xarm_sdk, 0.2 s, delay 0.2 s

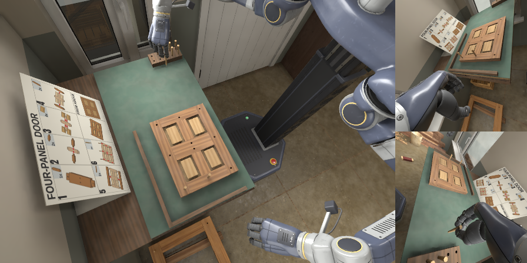R 460 -358 136, 0 -1 -100, 52 85 0, 0, tips 15 38 124, 25 55 125, 6 51 125, -10 40 62, -22 40 55. L 434 384 143, 0 0 -100, -71 70 0, 45, tips 14 -17 125, 21 -78 126, 4 -77 126, -13 -78 122, -28 -80 109. Base. Camera 657 256 825, -23 -32 -92, -90 42 8
right.set_servo_cartesian([459.7, -357.9, 135.8, -179.7, 0.2, 148.6])
right.set_gripper_position(0)
right.move_thumb(14.7, 38.2, 124.0)
right.move_index(24.5, 54.8, 125.4)
right.move_middle(6.0, 51.0, 125.2)
right.move_ring(-9.8, 40.5, 61.5)
right.move_little(-21.6, 39.5, 55.4)
left.set_servo_cartesian([433.9, 383.7, 142.9, 180.0, 0.1, -134.5])
left.set_gripper_position(402)
left.move_thumb(14.4, -16.8, 124.8)
left.move_index(21.1, -77.6, 125.8)
left.move_middle(3.6, -77.0, 125.8)
left.move_ring(-12.8, -78.3, 122.0)
left.move_little(-27.7, -79.6, 109.2)
base.move(0.0, 0.0, 0.0)

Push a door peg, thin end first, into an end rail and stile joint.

right.set_servo_cartesian([450.3, -256.0, 145.4, -180.1, 0.1, 145.3])
right.move_thumb(15.2, 41.7, 123.1)
right.move_index(23.5, 51.8, 124.3)
right.move_middle(5.7, 50.5, 124.1)
right.move_ring(-9.9, 41.3, 61.0)
right.move_little(-21.5, 40.2, 54.9)
left.set_servo_cartesian([434.1, 383.8, 143.0, 180.0, 0.1, -134.5])
left.set_gripper_position(397)
left.move_thumb(14.4, -16.9, 124.8)
left.move_index(21.1, -77.5, 125.6)
left.move_ring(-12.8, -79.0, 121.9)
left.move_little(-27.7, -79.3, 109.1)
base.move(0.1, 0.0, 0.0)
